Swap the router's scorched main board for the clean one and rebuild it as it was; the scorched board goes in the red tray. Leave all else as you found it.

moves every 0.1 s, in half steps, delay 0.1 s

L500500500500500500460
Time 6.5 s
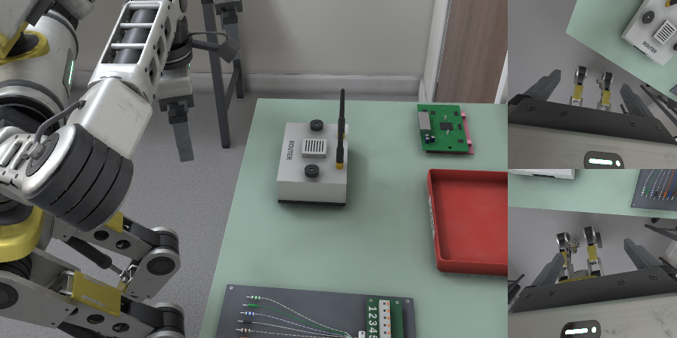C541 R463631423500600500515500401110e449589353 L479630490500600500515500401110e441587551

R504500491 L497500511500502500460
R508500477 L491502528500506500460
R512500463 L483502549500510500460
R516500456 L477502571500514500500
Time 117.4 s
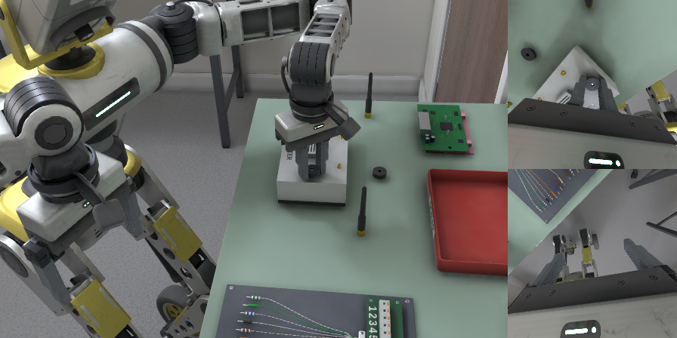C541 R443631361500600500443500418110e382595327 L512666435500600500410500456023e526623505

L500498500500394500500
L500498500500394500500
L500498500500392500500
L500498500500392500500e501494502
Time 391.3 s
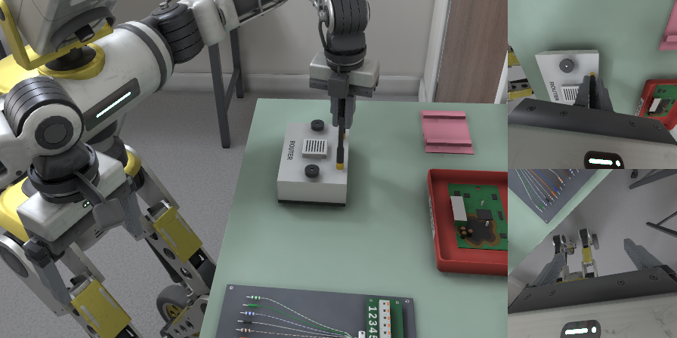C541 R443631361500600500443500418110e382596327 L528659460500600500582500442012e515616530

L499500498500606500500e500496500
L499498498500606500500
L499498498500608500500
L500498500500608500500
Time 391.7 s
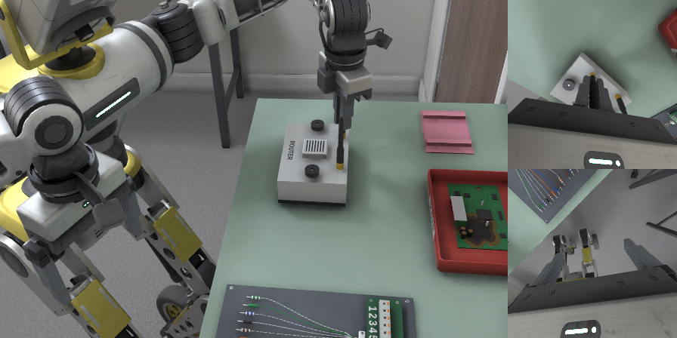C541 R443631361500600500443500418110e382596327 L528659460500600500514500401012e515616530

L500498500500608500500
L500498500500606500500
L500498500500606500500e499496502
L500498500500582500500
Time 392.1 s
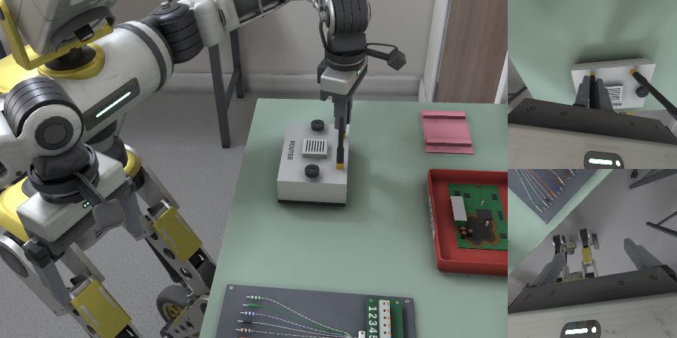C541 R443631361500600500443500418110e382596327 L528659460500600500446500416012e515617530

L500498500500540500500
hold
hold
hold
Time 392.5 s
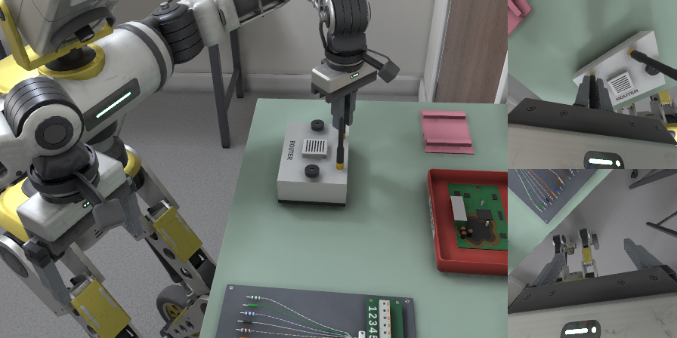C541 R443631361500600500443500418110e382596327 L528659460500600500418500442012e515616530

hold
hold
L500496500
hold
hold
L500496500500500500511
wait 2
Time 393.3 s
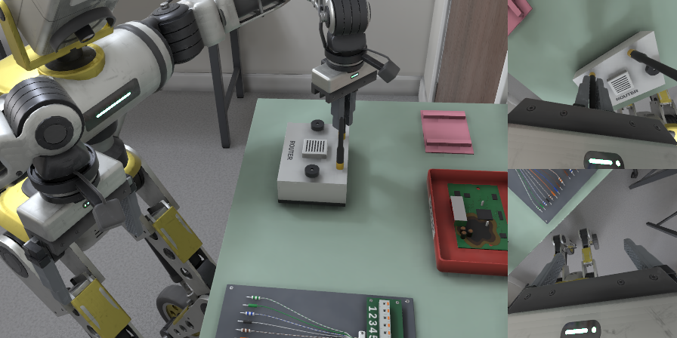C541 R443631361500600500443500418110e382596327 L528659460500600500419500442023e515616530

hold
L500502500500476500500
L500502500500434500500
L498500501500404500500
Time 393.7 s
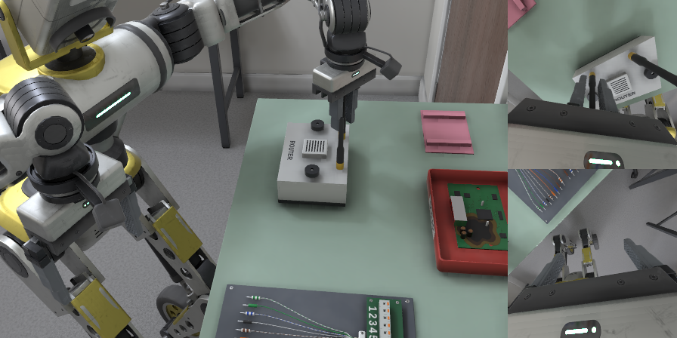C541 R443631361500600500443500418110e382596327 L528659460500600500434500425023e515616530

L498500501500396500500
L500500500500394500500e499496502
L500500500500394500500
L500500500500394500500
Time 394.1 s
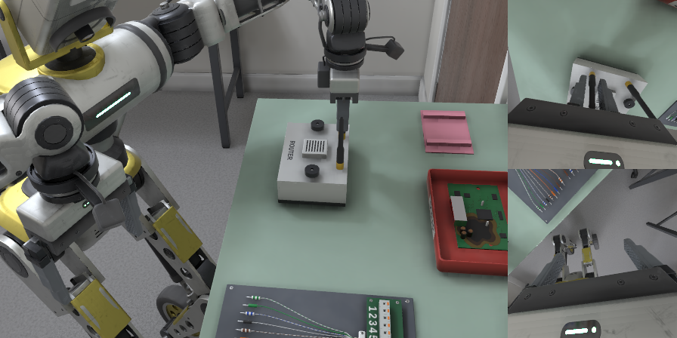C541 R443631361500600500443500418110e382596327 L528659460500600500508500400023e515615530

L500500500500394500500
L500500500500394500500e497494505
L500500500500394500500
L500500500500394500500
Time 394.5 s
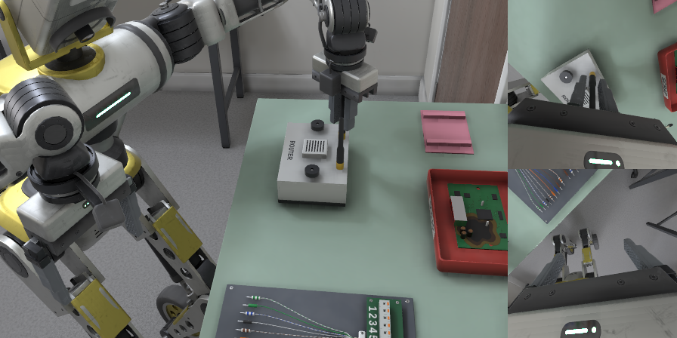C541 R443631361500600500443500418110e382596327 L528659460500600500578500437023e515615530

L500500500500394500500
L500500500500394500500
L500500500500394500500
L500500500500394500500e497494505
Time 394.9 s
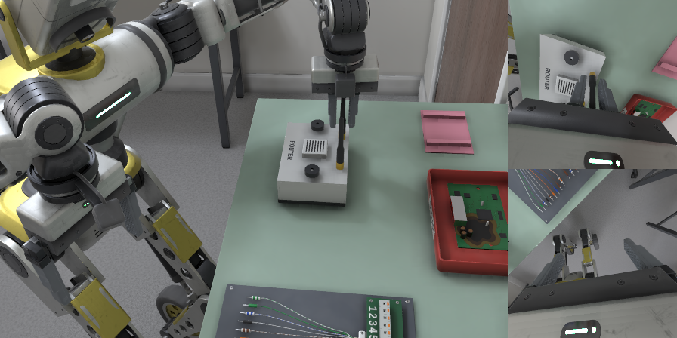C541 R443631361500600500443500418110e382596327 L528659460500600500599500513023e515615530

L500500500499394498500
L499500498499396498500
L500500500500396500500
L500500500500394500500
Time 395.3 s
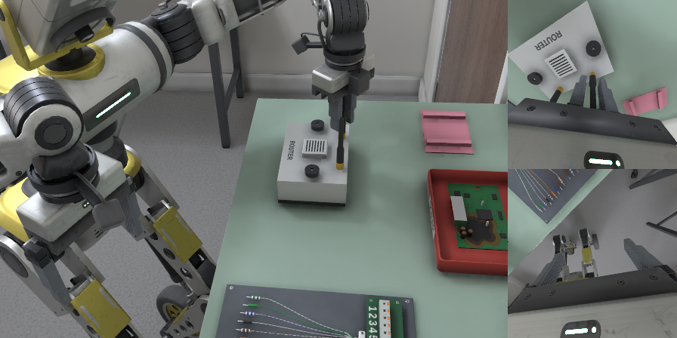C541 R443631361500600500443500418110e382596327 L528659460500600500568500574023e515614530

L498500501500394500500e499496502
L498500501500394500500
L500498500500394500500
L500500500500394500500
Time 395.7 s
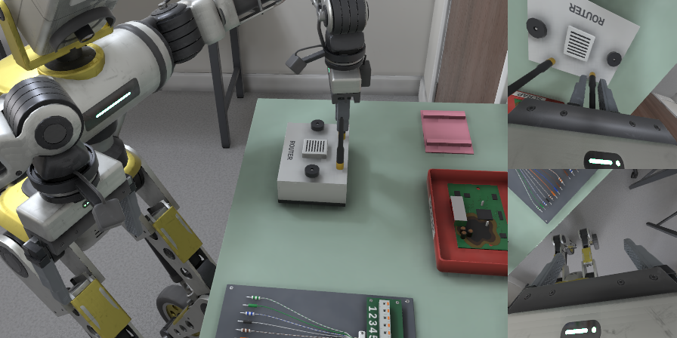C541 R443631361500600500443500418110e382596327 L528659460500600500483500599023e515614530

L500500500498394501500e497494503
L500500500498394501500
L500500500500394500500
L500500500501418502500
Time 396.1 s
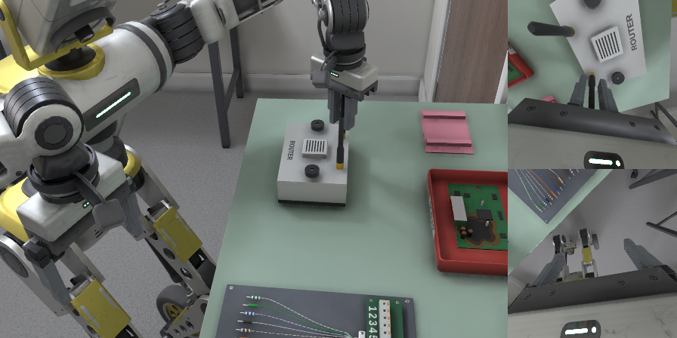C541 R443631361500600500443500418110e382596327 L528659460500600500423500564023e514613530

L500500500500462500500
L500500500500490500500
hold
hold
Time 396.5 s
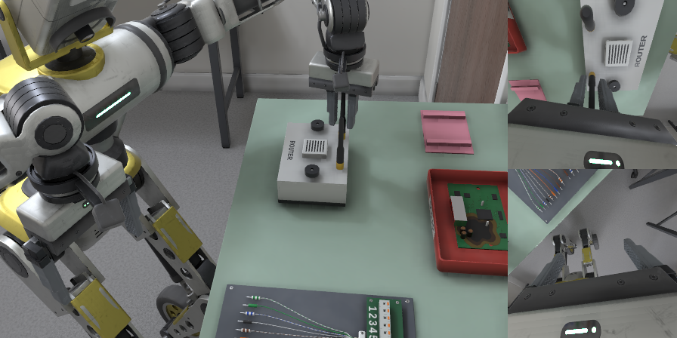C541 R443631361500600500443500418110e382596327 L528659460500600500408500540023e515613530

hold
hold
L500502500
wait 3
L499500498500500500477
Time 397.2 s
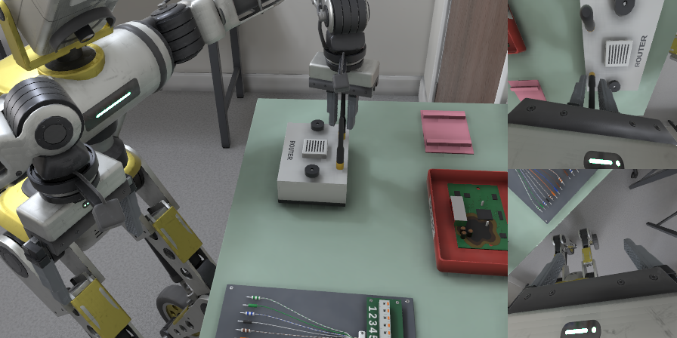C541 R443631361500600500443500418110e382596327 L528659460500600500409500541023e515614530

hold
L500500500
hold
L498500501500524500500
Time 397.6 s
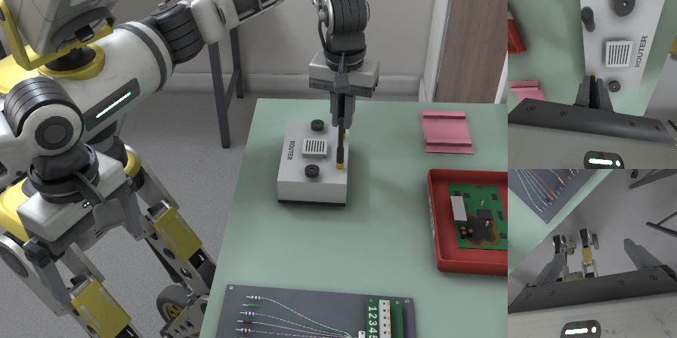C541 R443631361500600500443500418110e382596327 L528659460500600500409500541011e515613530

L498500501500568500500
L498500501500596500500
L500500500500606500500e499496502
L500500500500606500500
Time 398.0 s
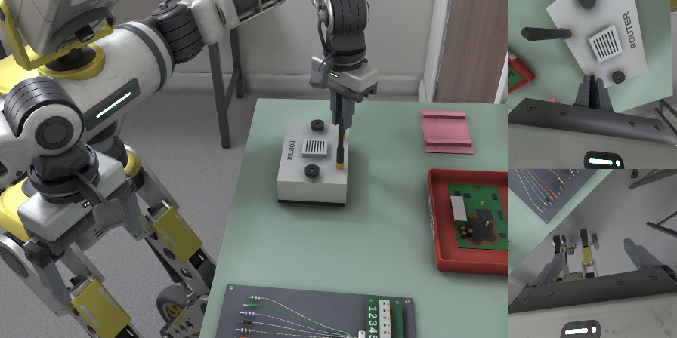C541 R443631361500600500443500418110e382596327 L528659460500600500442500582011e515614530

L500500500500606500500
L500500500500606500500
L499500498500606500500
L499500498499606498500
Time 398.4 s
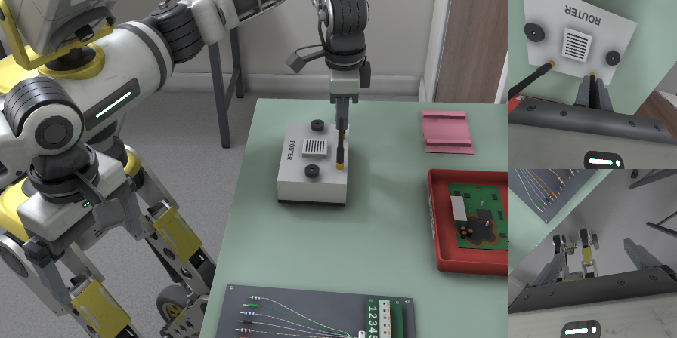C541 R443631361500600500443500418110e382596327 L528659460500600500529500596011e515614530

L499500498499606498500e499496498
L499500498500606500500
L499500498500606500500
L499500498500606500500
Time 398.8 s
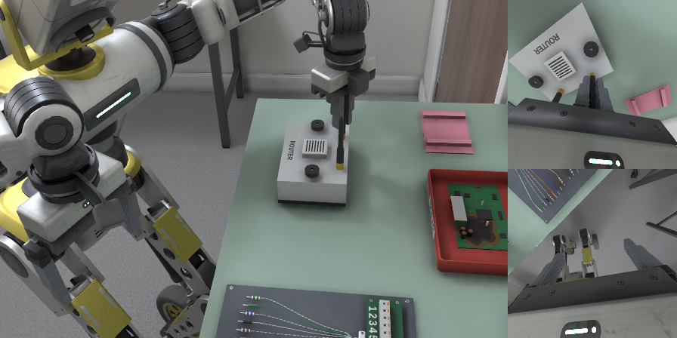C541 R443631361500600500443500418110e382596327 L528659460500600500589500546011e515615530

L499500496500606500500
L497500497500606500500
L497500497500606500500e500496500
L497500497500606500500
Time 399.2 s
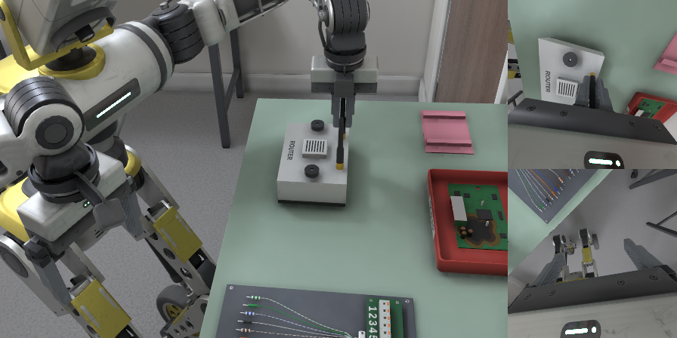C541 R443631361500600500443500418110e382596327 L528659460500600500597500477011e515615530

L497500497500608500500
L498500499500608500500
L498500501500608500500
L499500502500608500500
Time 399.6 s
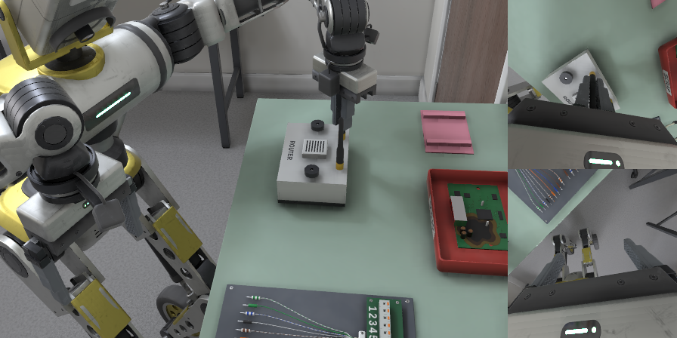C541 R443631361500600500443500418110e382596327 L528659459500600500551500414012e515615530

L500500500500608500500e499498502
L500500500500606500500
L500500500500606500500
L500500500500608500500
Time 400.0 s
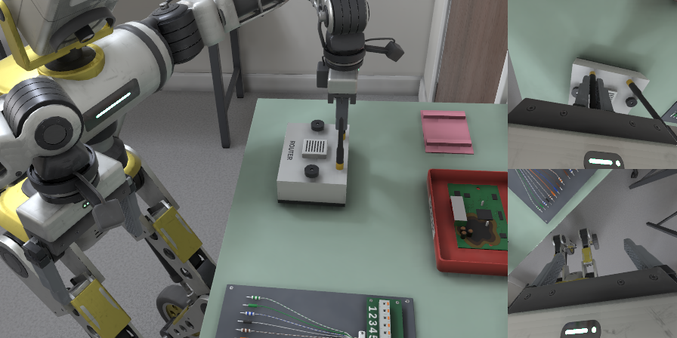C541 R443631361500600500443500418110e382596327 L528659460500600500474500404012e515616530

L500500500500608500500
L500500500500584500500e499496502
L499500498500540500500
L499500498
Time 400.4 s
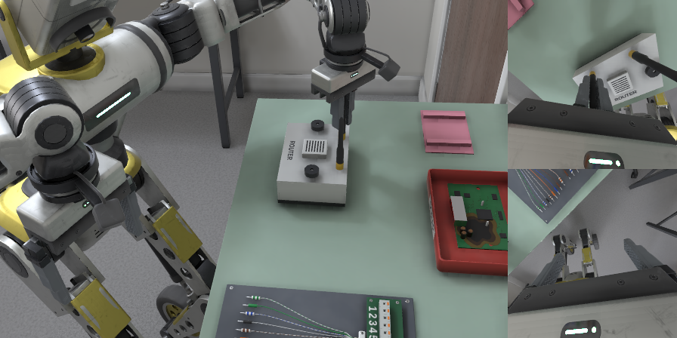C541 R443631361500600500443500418110e382596327 L528659460500600501419500441011e515616530

hold
hold
L500500500
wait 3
L500500500500500500533
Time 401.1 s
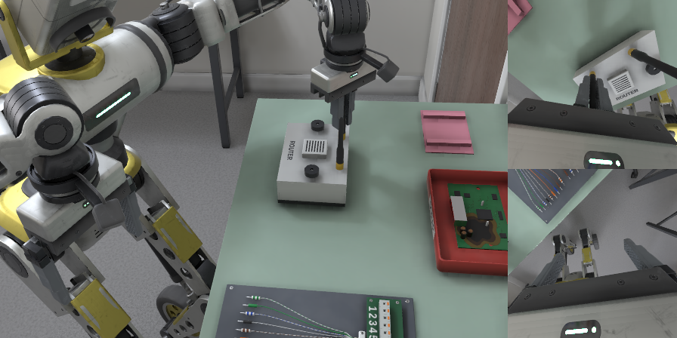C541 R443631361500600500443500418110e382596327 L528659460500600500419500442011e515616530

hold
hold
hold
L500492500
L499474498
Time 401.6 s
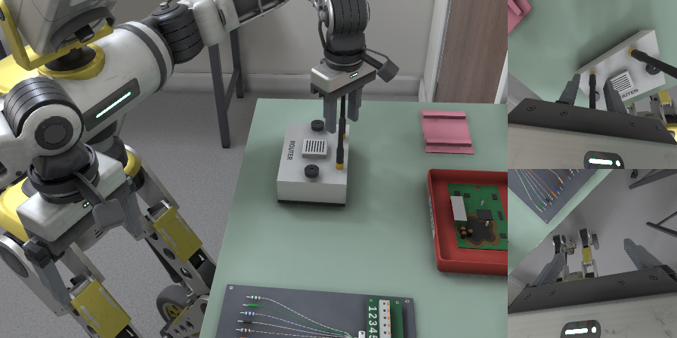C541 R443631361500600500443500418110e382596327 L528659460500600501419500442044e515616530

L499452498
L499428498
L501412504
L505408511500496500500
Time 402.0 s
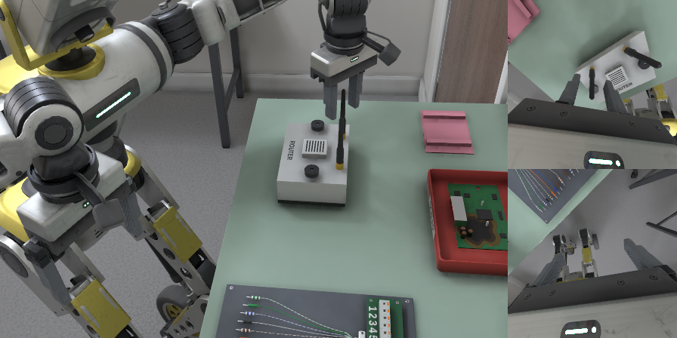C541 R443631361500600500443500418110e382596327 L528646460500600500419500442044e516612527

L512424526500488500500
L521460550500476500500
L530488568500468500500e471508544
L532498574500466500500e464502548
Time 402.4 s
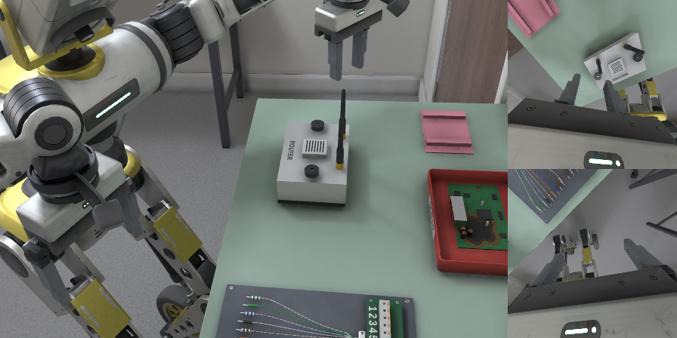C541 R443631361500600500443500418110e382596327 L531633466500600500425500434044e515610529

L530500568500466500500e465502544
L525502557500470500500e470502534
L519502544502478499500e478498523
L513500530502488499500e486498515
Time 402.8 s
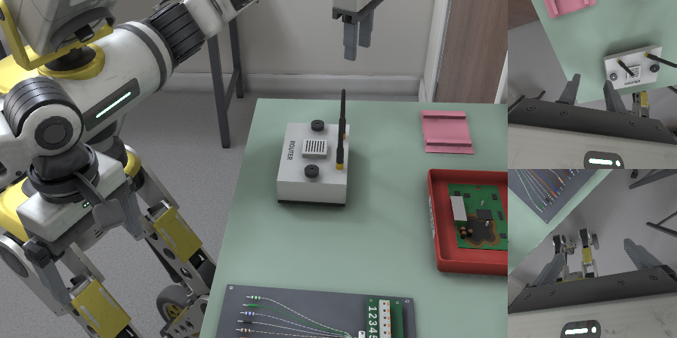C541 R443631361500600500443500418110e382596327 L538633482500600500445499416044e506610539

L506500515500494500500
L504500505
hold
hold
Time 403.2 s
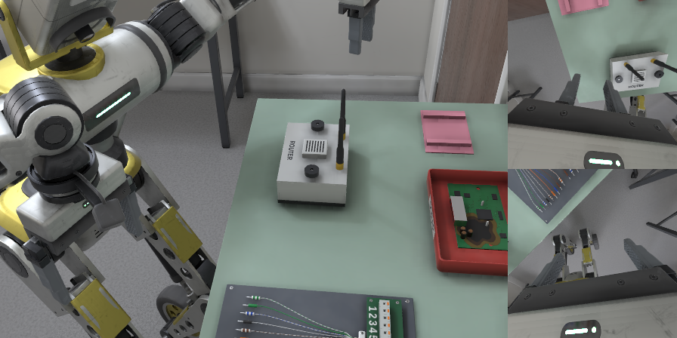C541 R443631361500600500443500418110e382596327 L539633485500600500449499414044e506610540

hold
hold
hold
hold
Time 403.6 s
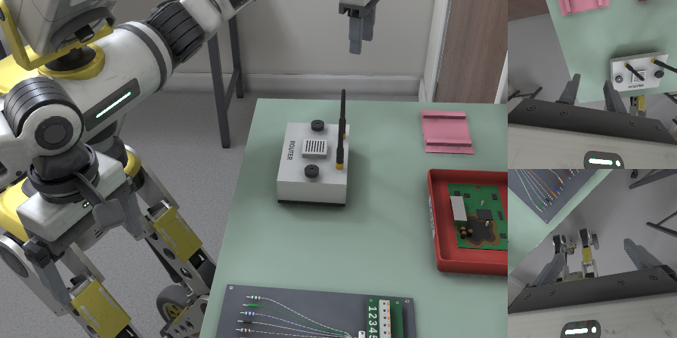C541 R443631361500600500443500418110e382596327 L539633485500600500449500414044e506610540

hold
hold
hold
hold
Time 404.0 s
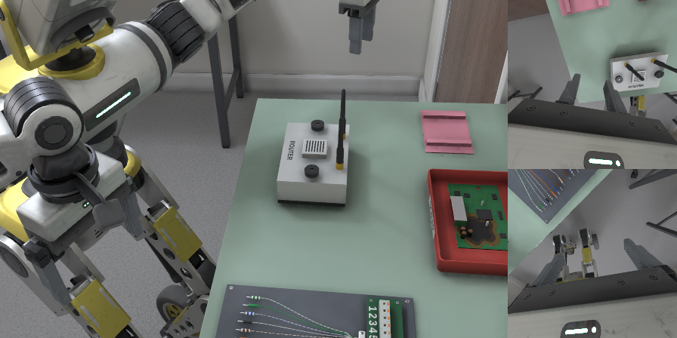C541 R443631361500600500443500418110e382596327 L539633485500600500449500414044e506610540

done
